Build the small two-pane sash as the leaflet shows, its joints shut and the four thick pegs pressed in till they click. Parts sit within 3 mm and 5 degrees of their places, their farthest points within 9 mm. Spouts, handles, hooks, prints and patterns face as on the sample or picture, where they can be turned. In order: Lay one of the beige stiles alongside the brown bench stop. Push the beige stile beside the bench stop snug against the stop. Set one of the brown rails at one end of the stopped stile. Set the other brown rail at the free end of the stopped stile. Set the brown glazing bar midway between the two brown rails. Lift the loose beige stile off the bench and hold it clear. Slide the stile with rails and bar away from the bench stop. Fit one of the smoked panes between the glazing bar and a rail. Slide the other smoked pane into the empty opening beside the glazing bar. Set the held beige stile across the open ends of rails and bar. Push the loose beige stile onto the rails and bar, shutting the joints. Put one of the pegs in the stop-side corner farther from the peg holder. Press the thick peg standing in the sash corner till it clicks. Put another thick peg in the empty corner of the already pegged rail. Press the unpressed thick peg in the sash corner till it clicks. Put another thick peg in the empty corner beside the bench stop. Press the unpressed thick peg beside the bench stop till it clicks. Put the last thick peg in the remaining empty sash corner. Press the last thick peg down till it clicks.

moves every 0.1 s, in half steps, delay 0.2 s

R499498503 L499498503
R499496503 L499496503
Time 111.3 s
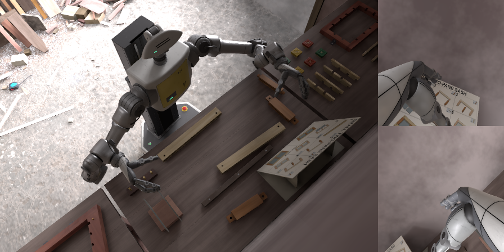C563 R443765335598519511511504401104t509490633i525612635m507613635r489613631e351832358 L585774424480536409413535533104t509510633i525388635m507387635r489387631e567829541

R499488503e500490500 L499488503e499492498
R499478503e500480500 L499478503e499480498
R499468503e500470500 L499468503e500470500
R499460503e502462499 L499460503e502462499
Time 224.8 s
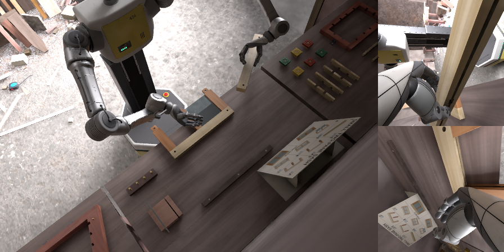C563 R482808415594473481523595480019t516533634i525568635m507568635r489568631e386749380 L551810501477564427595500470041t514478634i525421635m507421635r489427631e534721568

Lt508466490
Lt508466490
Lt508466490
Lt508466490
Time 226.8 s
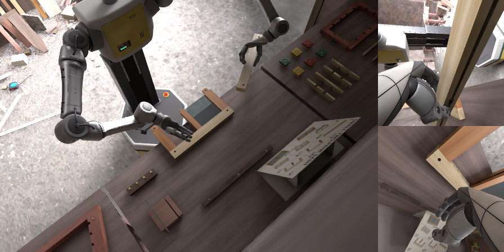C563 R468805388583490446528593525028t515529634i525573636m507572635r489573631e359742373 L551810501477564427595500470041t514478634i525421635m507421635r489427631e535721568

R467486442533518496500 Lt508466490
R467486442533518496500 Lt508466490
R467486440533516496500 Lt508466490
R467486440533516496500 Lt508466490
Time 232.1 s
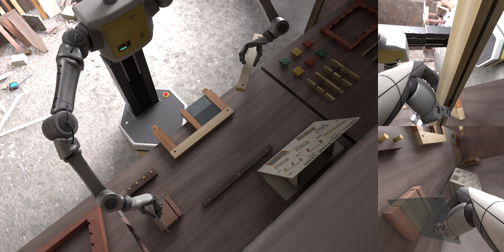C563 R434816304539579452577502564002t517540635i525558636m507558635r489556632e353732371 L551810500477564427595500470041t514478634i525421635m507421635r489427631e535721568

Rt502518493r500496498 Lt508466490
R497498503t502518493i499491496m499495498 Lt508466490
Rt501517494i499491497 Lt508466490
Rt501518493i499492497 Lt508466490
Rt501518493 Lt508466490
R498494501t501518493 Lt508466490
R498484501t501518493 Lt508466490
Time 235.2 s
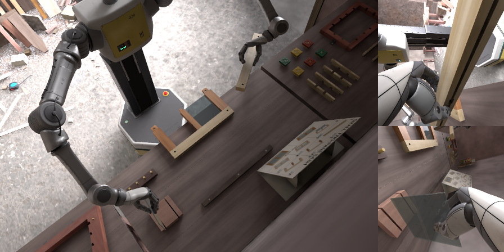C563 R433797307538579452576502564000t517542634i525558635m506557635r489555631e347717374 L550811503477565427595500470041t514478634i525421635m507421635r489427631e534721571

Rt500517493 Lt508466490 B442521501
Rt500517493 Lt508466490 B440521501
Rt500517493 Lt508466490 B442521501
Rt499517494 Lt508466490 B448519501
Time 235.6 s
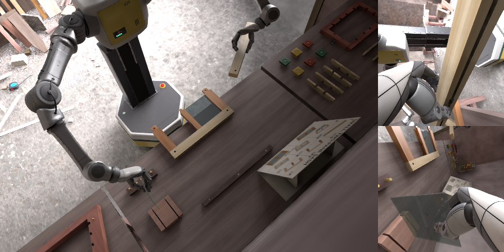C563 R425794330539578452576502565000t517543634i525558635m506557635r489555631e339716394 L541810527477564427595499470041t514478634i525421635m507421635r489427631e526720591

Rt499517494 Lt508466490 B458515501
Rt499517494 Lt508466490 B469511501
Rt499517493 Lt508466490 B482506500
Rt499517493 Lt508466490
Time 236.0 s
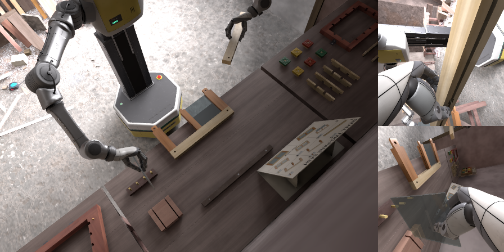C563 R419794351539578452576502565000t517542634i525558635m506557635r489555631e333717415 L534810548478564426596500470041t514478634i525421635m507421635r489427631e518721613

Rt499517493 Lt508466490
Rt499517493 Lt508466490
Rt499517493 Lt508466490
Rt499517494 Lt508466490
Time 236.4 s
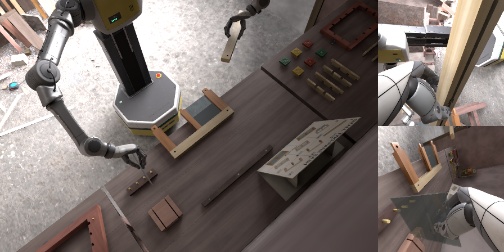C563 R418796352539579452576502565000t517542634i525558635m506557635r489555631e332718420 L533811549477564427596500470041t514478634i525421635m507421635r489427631e516721617

Rt499517494 Lt508466490
Rt499517494 Lt508466490
Rt499517493 Lt508466490
Rt499517493 Lt508466490
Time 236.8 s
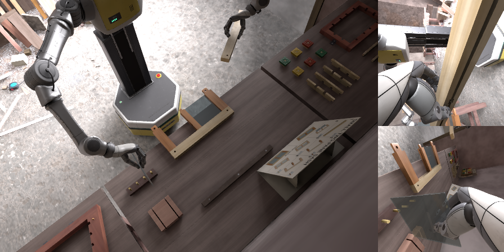C563 R417795353539578452576502565000t517542634i525558635m506557635r489555631e331717420 L533810550478564427596500470041t514478634i525421635m507421635r489427631e516721618

Rt499517493 Lt508466490
R496494506t499517493 Lt508466490
R496496515496498500500t498517493 Lt508466490
R495502524489494500500t498517494 Lt508466490
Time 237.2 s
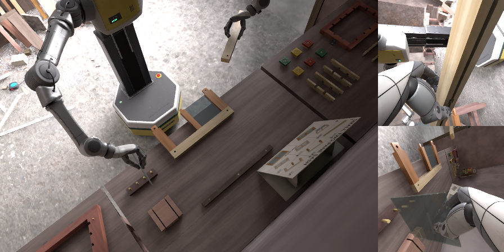C563 R418795353539579452576502565000t517542634i525558635m506557635r489555631e331717420 L533810549477564427596500470041t514478634i525421635m507421635r489427631e516721617

R495510542481488502500t498517494 Lt508466490
R494516560473484503500t498517494 Lt508466490
R493518571469482505500t498517493 Lt508466490
R493518573469480505500t498517493 Lt508466490
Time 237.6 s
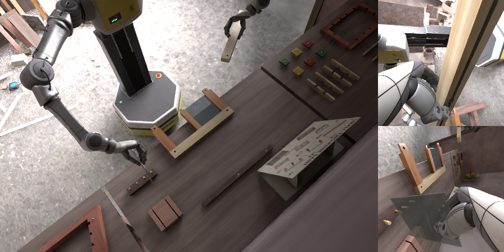C563 R417797358541574447572509568000t517542634i525558635m506557635r489555631e327716420 L533810550477564427596500470041t514478634i525421635m507421635r489427631e516721617

R493520573469480503500t498517493 Lt508466490
R495522572469480503500t498517493 Lt508466490
R494520570469480503500t498517494 Lt508466490
R493520571467480504500t498517494 Lt508466490
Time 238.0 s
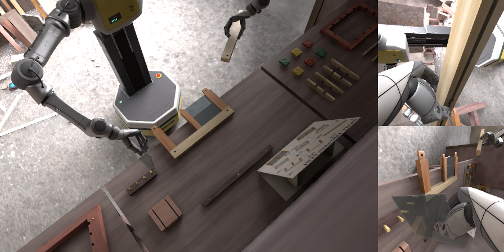C563 R417801373547562437562528573000t517543634i525558635m506557635r489555631e315716422 L533810550477564427596500470041t514478634i525421635m507421635r489427631e516721617

R493522573467478504500t498517494 Lt508466490
R493520571467480504500t498517493 Lt508466490
R494520570469480505500t498517493 Lt508466490
R493522571469480503500t498517493 Lt508466490
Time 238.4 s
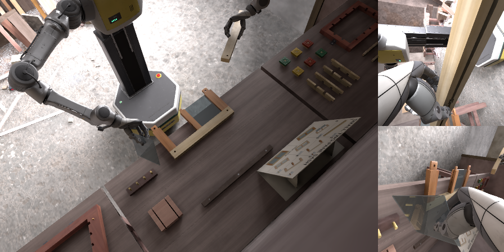C563 R416806387555547431550547572000t517543634i525558635m506557635r489555631e307722423 L533810550477564427596500470041t514478634i525421635m507421635r489427631e516721617

R494520570467480504500t498517493r500499500 Lt508466490
R492522569467480504500t498517493 Lt508466490
R494520569467480504500t497517493 Lt508466490
R494522569467480504500t497517494i498489496r500498499 Lt508466490
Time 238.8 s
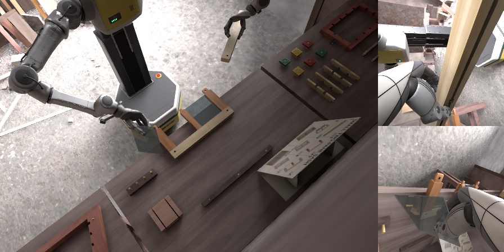C563 R416810401563533429539565565000t517543634i525558635m506557635r489555631e304728424 L533810550477564427596500470041t514478634i525421635m507421635r489427631e516721617

R494522569467480504500t497517494 Lt508466490
R494522569467480504500t497517493 Lt508466490
R493522567467480504500t497517493 Lt508466490
R495520568467480504500t497517493 Lt508466490
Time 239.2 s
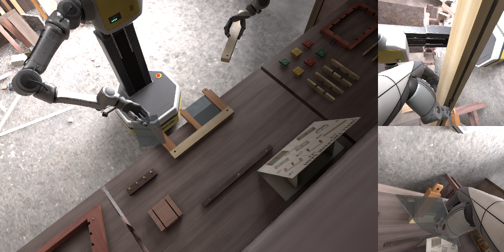C563 R415814415572518433528580552000t517542634i525559636m506557635r489555631e304733424 L533810550477564427596500470041t514478634i525421635m507421635r489427631e516721617

R495520566467482504500t497517493 Lt508466490
R493522567467482504500t497517493 Lt508466490
R493522567467480504500t497517493 Lt508466490
R493520567467480504500t497517493 Lt508466490
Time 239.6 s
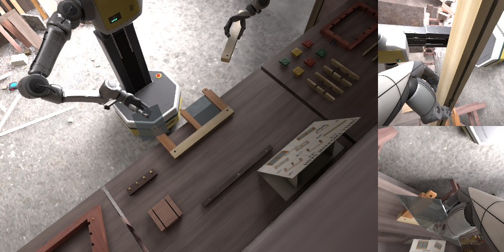C563 R415818429580505441520592535000t517542634i525559636m506557634r489554631e308739424 L533810550477564427596500470041t514478634i525421635m507421635r489427631e516721617

R495520566467480504500t497517493 Lt508466490
R495520566467480504500t497517493e540542502 Lt508466490
R495520566467482504500t497517493r500500501 Lt508466490
R495520566467482504500t497517493 Lt508466490
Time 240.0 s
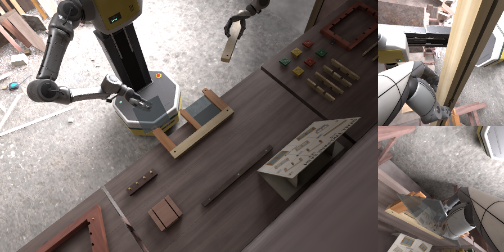C563 R414823444588496453513598515000t517542634i525559636m506557634r489554631e313748424 L533810550477564427596500470041t514478634i525421635m507421635r489427631e516721617

R495522566467480504500t497517493 Lt508466490
R496522563469480503500t497517493r500498499 Lt508466490
R493532553473484503500t497517493 Lt508466490
R495544542477488502500t497517493i498488495m500497499e532552518 Lt508466490
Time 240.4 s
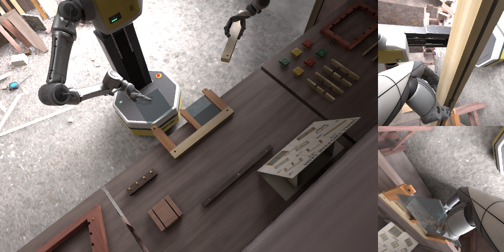C563 R414827458594489468509599493000t517542634i525559636m506557634r489554632e321758426 L533810550477564427596500470041t514478634i525421635m507421635r489427631e516721617

R497556528485492500500t497518493e528548518 Lt508466490
R499558512t497518493r500500501e519542518 Lt508466490
R497552503t497518493r500500501e511532515 Lt508466490
R496536500t497518493r500499500 Lt508466490
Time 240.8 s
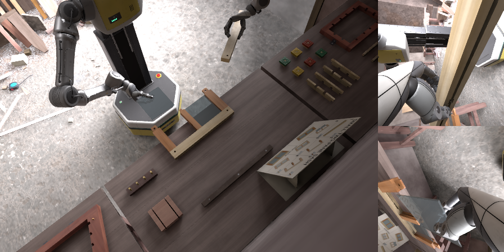C563 R414837466596486477509598480000t517542634i525558635m506556634r489553631e327769429 L533810550477564427596500470041t514478634i525421635m507421635r489427631e516721617

R496518500t497518493i497489496 Lt508466490
R497504499t497518493 Lt508466490
Rt496518493 Lt508466490
Rt496518493i498488495 Lt508466490
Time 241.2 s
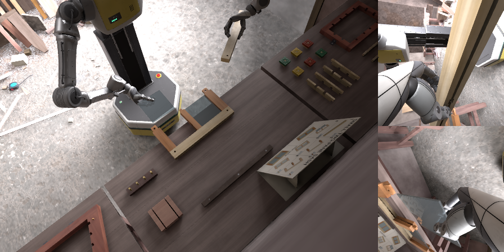C563 R413844466596487477509598480000t517542634i525559636m506556634r489553632e328774432 L533810550477564427596500470041t514478634i525421635m507421635r489427631e516721617

Rt496518493 Lt508466490
Rt496518493 Lt508466490
Rt496518493 Lt508466490
Rt496518493 Lt508466490
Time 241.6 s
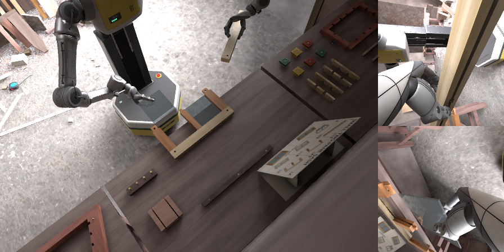C563 R414844466596487477509598480000t517542634i524559636m506556634r489553631e328774431 L533810550477564427596500470041t514478634i525421635m507421635r489427631e516721617

R497498499t496518493 Lt508466490
Rt496518493 Lt508466490
Rt496518493 Lt508466490
Rt496518493 Lt508466490
R497498499497500497500t496518493 Lt508466490
R499500498496500491500t496518493m500498499 Lt508466490
R503504497493500485500t496518493 Lt508466490
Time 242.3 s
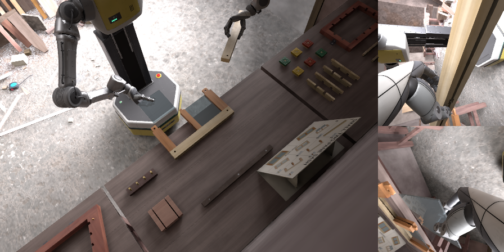C563 R414844466596487477509598480000t517542634i524559636m506556634r489553631e328774431 L533810550477564427596500470041t514478634i525421635m507421635r489427631e516721617

R504506494492500482500t495518493 Lt508466490
R508506490493500484500t495518493 Lt508466490
R512502483t495518493 Lt508466490
R518498477t495518493 Lt508466490
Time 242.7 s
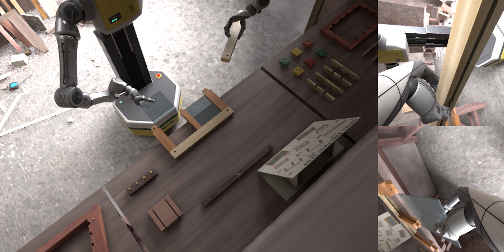C563 R415845465595476478518595476000t517542634i524559636m506556634r489553631e328777433 L533810550477564427596500470041t514478634i525421635m507421635r489427631e516721617

R521498473t495518493 Lt508466490
R521498473t495518493e518486492 Lt508466490
R516496477t495518493e516488493 Lt508466490
R509496485t495518493e511492495 Lt508466490
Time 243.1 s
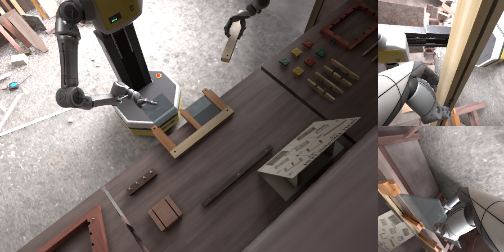C563 R419845460594474478520595475000t517542634i524559636m506556634r489553631e329777433 L533810550477564427596500470041t514478634i525421635m507421635r489427631e516721617

Rt495518493 Lt508466490
Rt495518493 Lt508466490
R498498501t495518493 Lt508466490
R498498501t495518493 Lt508466490
Rt494518493 Lt508466490
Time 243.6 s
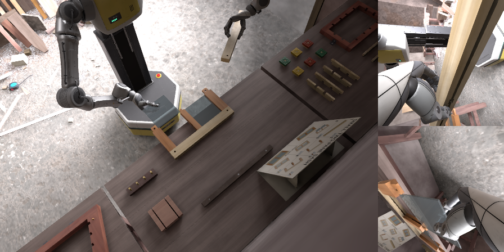C563 R421845457594474478520595475000t517542634i524559636m506556634r489553631e332775432 L533810550477564427596500470041t514478634i525421635m507421635r489427631e516721617

Rt494518493 Lt508466490
R499498503501502497500t494518493 Lt508466490
R501498506501506497500t494518493 Lt508466490
R502498505501506497500t494517493 Lt508466490
R503496501502504499500t494517493 Lt508466490
R505496496t494518493 Lt508466490
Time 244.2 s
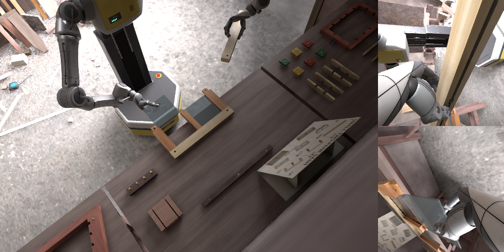C563 R421846458594474476520595476000t517542634i524559636m506556634r489553631e332776433 L533810550477564427596500470041t514478634i525421635m507421635r489427631e516721617

R506498493t494518493 Lt508466490
R504498494t494518493m500499500 Lt508466490
R504498494t494517493 Lt508466490
R503496492497498499500t494517493 Lt508466490
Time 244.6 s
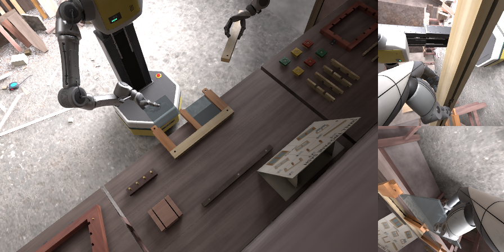C563 R422846457593474474520595476000t517542634i524559636m506556634r489553631e332777433 L533810550477564427596500470041t514478634i525421635m507421635r489427631e516721617

R501496488497496499500t494517493 Lt508466490
R501496487499496498500t494518493 Lt508466490
R501498487499496498500t494517493r500498499 Lt508466490
R500498491t494517493 Lt508466490
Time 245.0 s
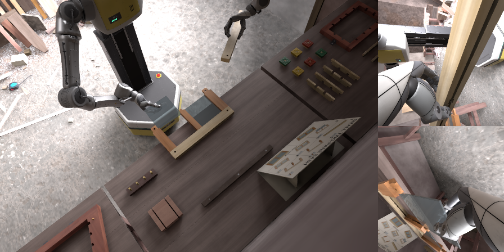C563 R423845456593474475520595476000t517542634i524558635m506556635r489553631e333776433 L533810550477564427596500470041t514478634i525421635m507421635r489427631e516721617

Rt494517493 Lt508466490
Rt494517493 Lt508466490
Rt494517493 Lt508466490
R498496501500498500500t494517493 Lt508466490
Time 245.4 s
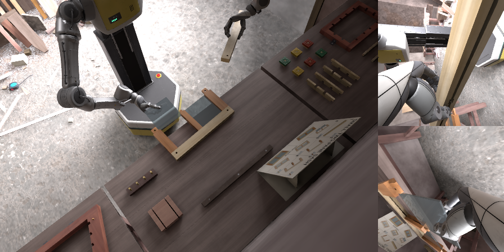C563 R424846454594474477521595476000t517541634i524558635m506556635r489552631e333775432 L533810550477564427596500470041t514478634i525421635m507421635r489427631e516721617

R495496502t494517493 Lt508466490
R489498505499496498500t494517494i499489496 Lt508466490
R484498507499496498500t494517494 Lt508466490
R484498507498496501500t494517493 Lt508466490
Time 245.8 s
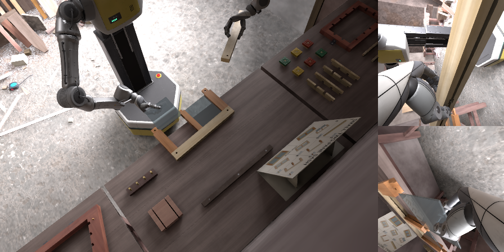C563 R424845454594474478521595477000t517541634i524558635m506556635r489552631e332774432 L533810550477564427596500470041t514478634i525421635m507421635r489427631e516721617

R486498504498496501500t494518493 Lt508466490
Rt494518493 Lt508466490
Rt494517493 Lt508466490
R497496499t494517493 Lt508466490
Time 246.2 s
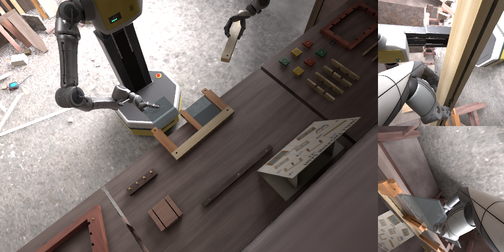C563 R421846455595474480521595477000t517541634i525558636m506556635r489552631e331773431 L533810550477564427596500470041t514478634i525421635m507421635r489427631e516721617

Rt494517493 Lt508466490
Rt494517493 Lt508466490
Rt494517493 Lt508466490
R499498498499498498500t494517493 Lt508466490
R500498496501498497500t494518493 Lt508466490
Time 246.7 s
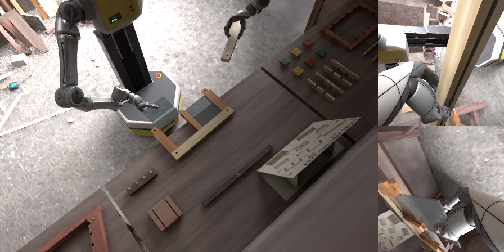C563 R421846455595474481521595477000t517541634i525558636m506556635r489552631e331773431 L533810550477564427596500470041t514478634i525421635m507421635r489427631e516721617

R503498492t494518493 Lt508466490
R505496491t494517493 Lt508466490
R505496491t494517493 Lt508466490
R504496494t494517493e512494497 Lt508466490
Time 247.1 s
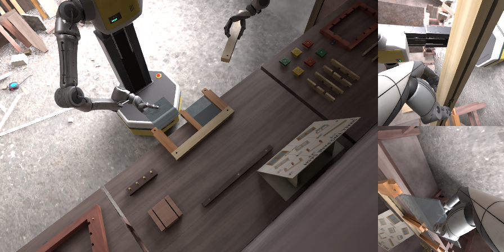C563 R421846454595474481522595478000t517541634i525558636m506556635r489552631e331773431 L533810550477564427596500470041t514478634i525421635m507421635r489427631e516721617

Rt494518493 Lt508466490
R499498498t494517493 Lt508466490
R497498499t494517493 Lt508466490
Rt494517493 Lt508466490
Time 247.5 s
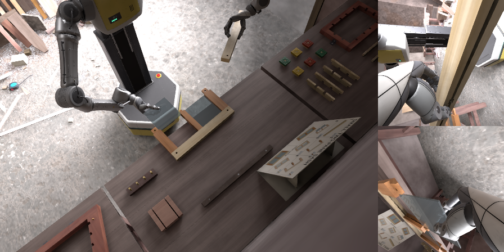C563 R423845453595474482522595478000t517541634i525558636m506556635r489552631e332772430 L533810550477564427596500470041t514478634i525421635m507421635r489427631e516721617

Rt494517493 Lt508466490
R504498494t494517493 Lt508466490
R511498486t494517493 Lt508466490
R520498476t494517493 Lt508466490
R525496469t494517493 Lt508466490
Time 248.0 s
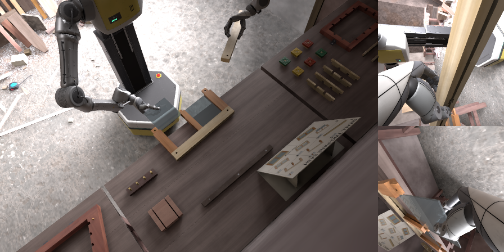C563 R423846452595474481522595478000t517541634i525558636m506556635r489552631e332772430 L533810550477564427596500470041t514478634i525421635m507421635r489427631e516721617

R533496461t494517493i498489495 Lt508466490
R535496456t494517493e528484494 Lt508466490
R539498454t494518493e532484494 Lt508466490
R539496454t494518494 Lt508466490
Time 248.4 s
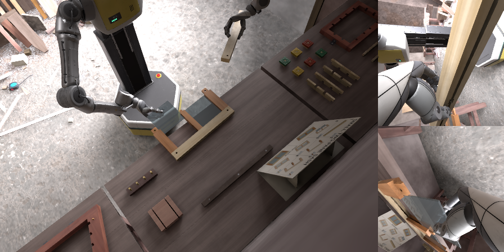C563 R429846446595473482522595478000t517541634i525558635m506556635r489552631e335770430 L533810550477564427596500470041t514478634i525421635m507421635r489427631e516721617

R538498457500500500500t494518494 Lt508466490
R537496455t494518494 Lt508466490
R538496457t494517493 Lt508466490
R534496458t494517493 Lt508466490
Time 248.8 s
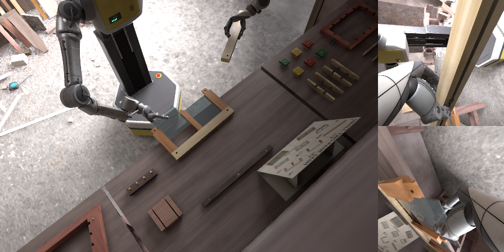C563 R437846436595473482522595478000t517541634i525558635m506556635r489552631e341768429 L533810550477564427596500470041t514478634i525421635m507421635r489427631e516721617

R527496468t494517493e529492500 Lt508466490i498520495
R518496477t494517493 Lt508466490
R513496485t494517493 Lt508466490
R508496488t494517493 Lt508466489i498521494m499513496
